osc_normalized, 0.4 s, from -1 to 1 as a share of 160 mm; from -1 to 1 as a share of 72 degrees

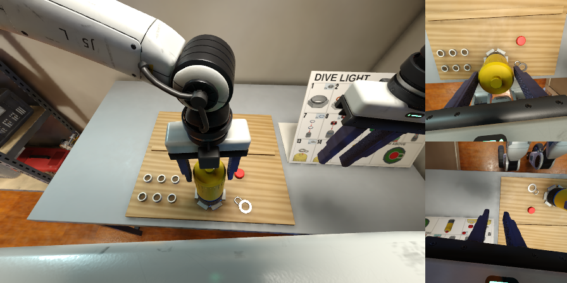R 301 -264 1025, 0 0 -100, 19 98 0, 34. L 301 -1 963, 0 0 -100, 2 -100 0, 85. Base. Head -2 55. Camera 142 -3 1324, 57 -2 -82, -4 -100 0

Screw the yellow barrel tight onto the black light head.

[0.000, 0.000, 0.000, 0.000, 0.000, 0.000, 0.47, 0.000, 0.000, 0.000, 0.000, 0.000, 0.000, 0.03, 0.000, 0.000, 0.000, 0.000, 0.000]
